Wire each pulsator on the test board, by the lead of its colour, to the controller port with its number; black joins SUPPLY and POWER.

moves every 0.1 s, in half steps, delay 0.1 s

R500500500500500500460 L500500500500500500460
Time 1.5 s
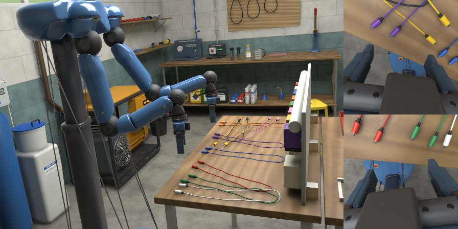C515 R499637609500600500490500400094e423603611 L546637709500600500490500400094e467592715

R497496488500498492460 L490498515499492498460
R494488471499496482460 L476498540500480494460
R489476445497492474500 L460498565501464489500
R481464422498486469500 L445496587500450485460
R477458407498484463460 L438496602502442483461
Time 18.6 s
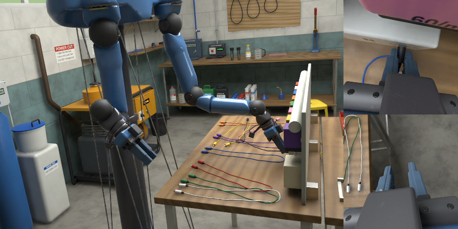C515 R474606511564573477467500406029e434594598 L615653613547586481461501408014e520591666

L498498501500500500514
hold
L496498501
hold
hold
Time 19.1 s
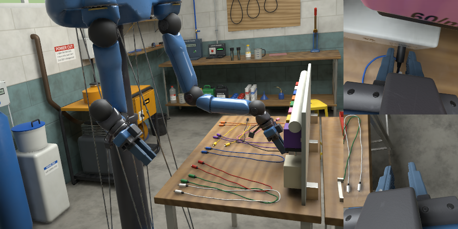C515 R473606511564573477467500406029e434594598 L614653613547586481461501408028e519591666

hold
L492488502500504500506
L481466505498510501500
L463452502498524501500
L448448493500546500500
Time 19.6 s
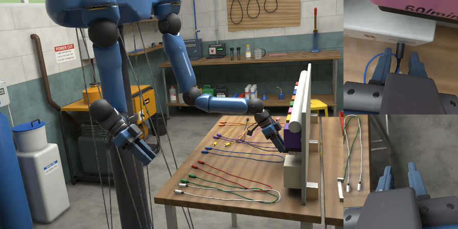C515 R473606511564573477467500406029e434594598 L612650614546586479458500409034e517591668

L440450485500560500500
L436454478500564500500
L433462475500566500500
L430468471500566500500
L426474470501566502500
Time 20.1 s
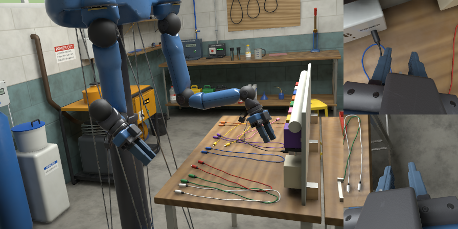C515 R473606511564573477467500406029e434594598 L596637609530586458418500443034e509593673

L423480469501566502500
L421488470500566500500
L419494470500566500500
L419500470501566502500
L422504471501566502500
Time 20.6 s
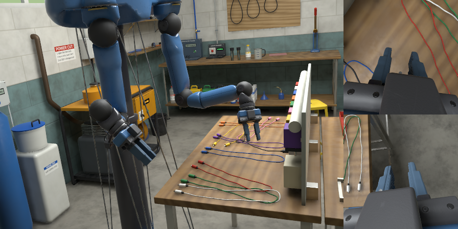C515 R473606511564573477467500406029e434594598 L575632601500586449400501502034e508593673

L422508473501564502500
L423512475500564500500
L425512475500566500500
L425512477500566500500
L425514477501564502500
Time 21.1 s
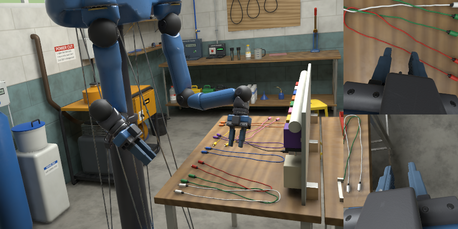C515 R473606511564573477467500406029e434594598 L554635594470586460420500560034e511593669

L425514477501564502500
L426514479500564500500
L428512480500564500500
L430512480500564500500
L430514480500564500500
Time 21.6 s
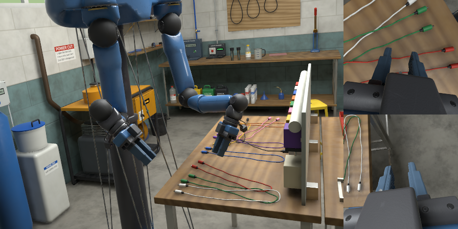C515 R473606511564573477467500406029e434594598 L533639587452586485470500595034e513591660

L431516481500564500500
L433518483500564500500
L436520484500562500500
L439524488500558500500
L451528495498546501500
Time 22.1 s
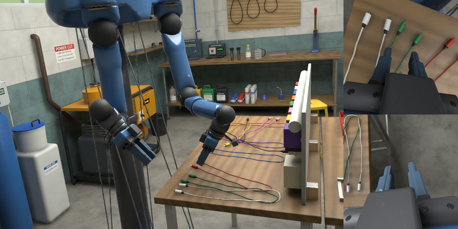C515 R473606511564573477467500406029e434594598 L514644582452586516530499595034e512587647

L465530501498526501500
L479524506500512500500
L493512504
hold
hold
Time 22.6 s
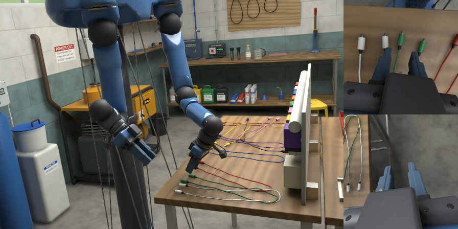C515 R473606511564573477467500406029e434594598 L506650582457586527552499585034e509585642

hold
L489516505500504500490
L478536510498506501500
L473548514498506501500
L475550515500506500500
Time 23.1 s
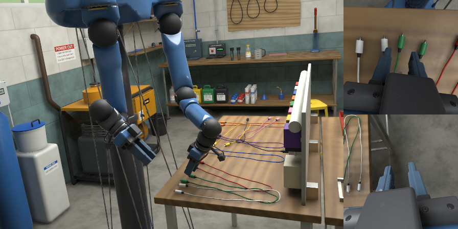C515 R473606511564573477467500406029e434594598 L503654583458586527554500584027e508586642

L481544513
L488532508
L493522504
L495512504
hold
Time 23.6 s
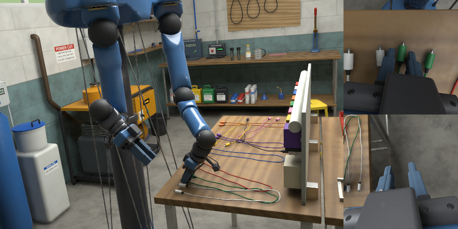C515 R473606511564573477467500406029e434594598 L499665586459586529557500582024e507586642

hold
L499502502500502500476
hold
L499502502500500500500
hold
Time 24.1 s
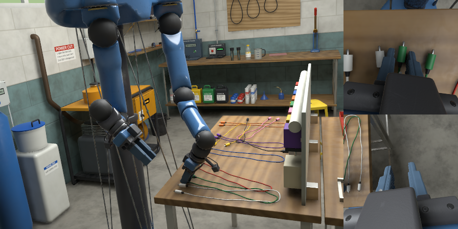C515 R473606511564573477467500406029e434594598 L499665586459587529557500582024e507586642

hold
hold
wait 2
L501472502500496500500
L505444503500486500500
L521434509500466500500
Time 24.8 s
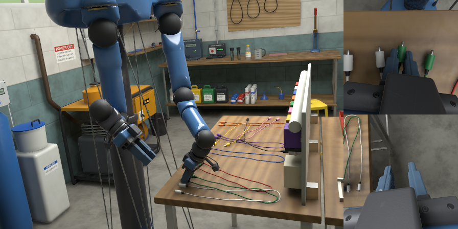C515 R473606511564573477467500406029e434594598 L499663586459587528556500583014e506587644

L539436514501446502500
L551442519501434502500
L560450523501432502500
L565460526500432500500
L569464525502432499500
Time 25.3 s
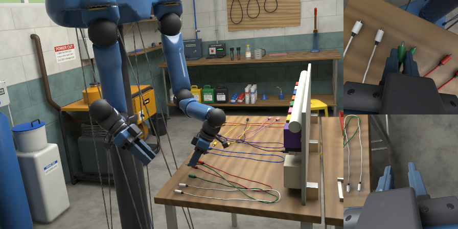C515 R473606511564573477467500406029e434594598 L509647590450587505511501599014e507592660

L569466525502434499500
L571470524500434500500
L573474526500434500500
L574476528500434500500
L576480529500434500500
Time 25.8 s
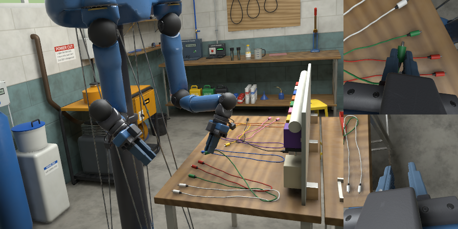C515 R473606511564573477467500406029e434594598 L529638597457586474449500586014e503594673

L579486530500434500500
L581494530502434499500
L581500532502432499500
L582508534499432498500
L582514534499434498500
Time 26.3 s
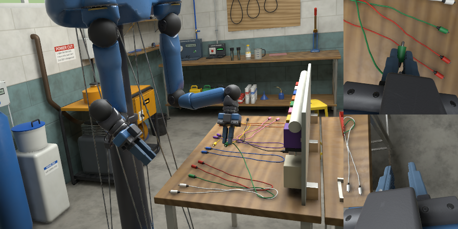C515 R473606511564573477467500406029e434594598 L550635606480586454408499539014e498594679

L580520534502434499500
L580524534502434499500
L580528534501434498500
L578532535501432498500
L576532535500432500500
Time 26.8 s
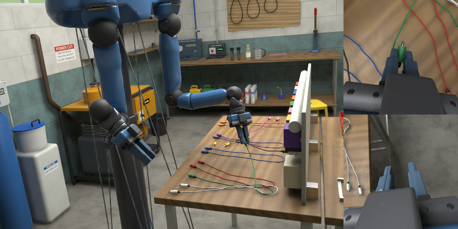C515 R473606511564573477467500406029e434594598 L572640615511587451403500477014e495594681

L576532535500434500500
L578532535501434498500
L579530532501434498500
L579530524502436499500
L579526516502442499500
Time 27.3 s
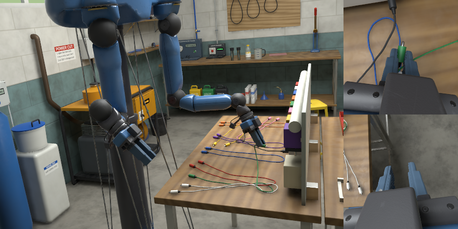C515 R473606511564573477467500406029e434594598 L594649625538586467436500423014e499594679

L565520501502462499500
L547512491500484500500
L525504491500494500500
L508500498
hold
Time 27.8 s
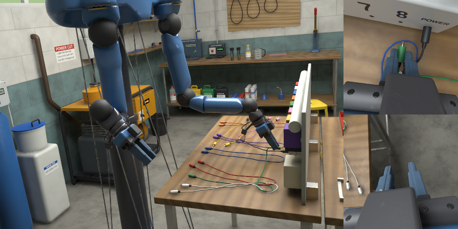C515 R473606511564573477467500406029e434594598 L609654626546587481462500407014e511593673

hold
L515496502499502498500
L530496504
L533496499
L527500493
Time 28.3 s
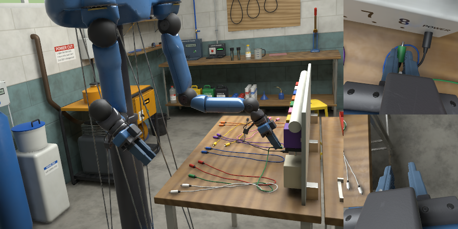C515 R473606511564573477467500406029e434594598 L612653627547586481462500408014e513593672

L523498492
L519498493
L518498491
L520498490
L528498488
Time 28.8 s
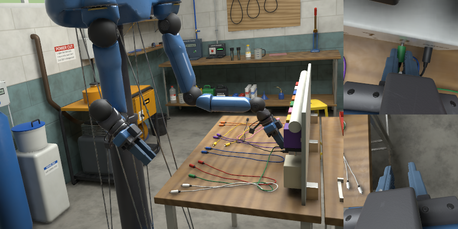C515 R473606511564573477467500406029e434594598 L618653625546586481462500408014e519591670

L533498485
L531498485
L522498490
L509496495
L498498501
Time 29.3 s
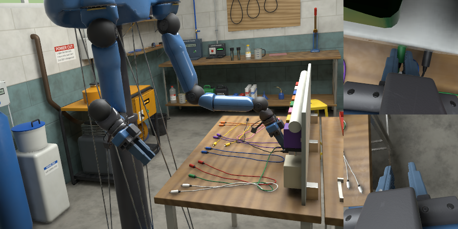C515 R472606511564573477467500406029e434594598 L619653624544588482462500408014e522590668

L496498501
hold
L498498499
hold
L498498499499502498514
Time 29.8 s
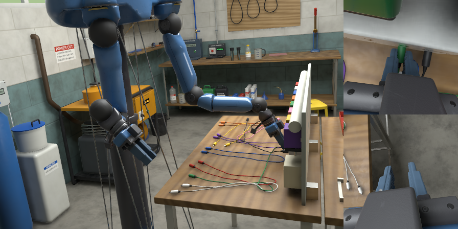C515 R473606511564573477467500406029e434594598 L619653624547586481462500408014e520591669

hold
L498498499500500500500
hold
hold
hold
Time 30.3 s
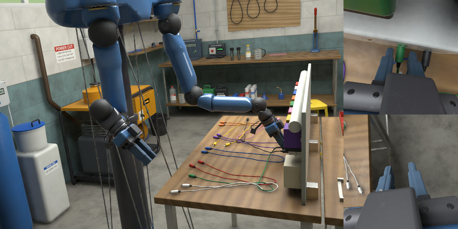C515 R473606511564573477467500406029e434594598 L619653624547586481461500408028e520591669

L497496503500502500506
L485476504498508501500
L468454503498516501500
L448442491500536500500
L430440480500558500500
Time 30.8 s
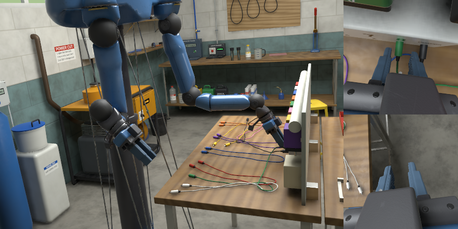C515 R473606511564573477467500406029e434594598 L616648625545586477456500410034e516592671

L421446468500568500500
L416456458500568500500
L413466453500568500500
L410476452500570500500
L408484450501570502500
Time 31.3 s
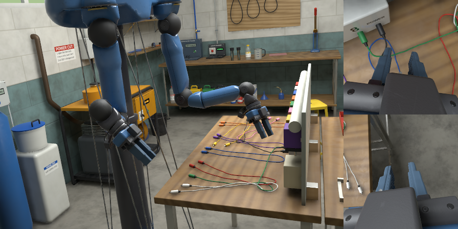C515 R473606511564573477467500406029e434594598 L594634616526586456413500450034e507594675

L405492449501570502500
L405500449500570500500
L408506450500570500500
L408512450501570502500
L408516452501570502500
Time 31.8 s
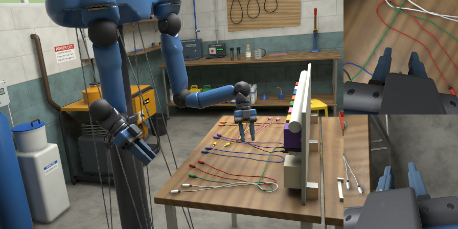C515 R473606511564573477467500406029e434594598 L569633602494586450401501514034e506594674

L409518454499570502500
L411516454499570502500
L411516456500568500500
L412516458500568500500
L412516460500568500500
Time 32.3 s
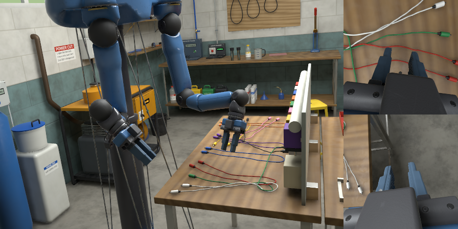C515 R473606511564573477467500406029e434594598 L544637589464586465430500572034e510593667

L414516459500568500500
L417518460501568502500
L419520462501566502500
L422524465500564500500
L428528472500558500500
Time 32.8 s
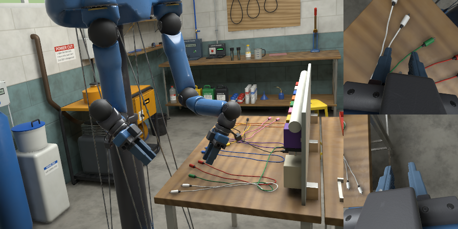C515 R473606511564573477467500406029e434594598 L521642578450586494488500599034e513589652

L446532486500538500500
L465532495498520501500
L484520500
hold
hold
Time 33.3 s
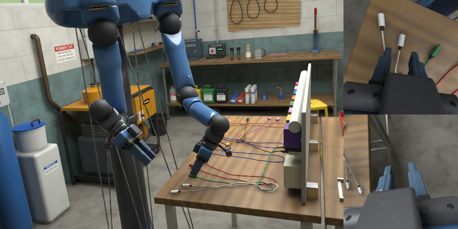C515 R473606511564573477467500406029e434594598 L508650574450586510520500598034e511585642

hold
hold
hold
L488516501499502498500
L476536504
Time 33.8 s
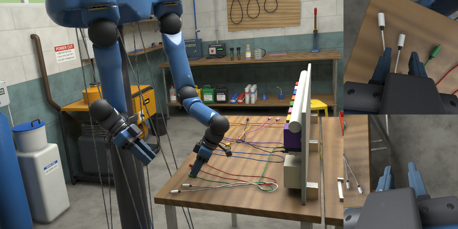C515 R473606511564573477467500406029e434594598 L508650574450586510520500598034e511585642

L473548507
L472550505500502500500
L476542504
L484532502
L490522503
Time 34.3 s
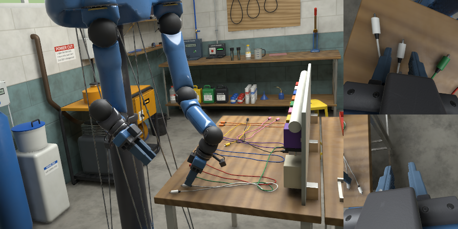C515 R473606511564573477467500406029e434594598 L501662575451586511522500598034e509585641

L496512501
hold
hold
L500502500499500498466
hold
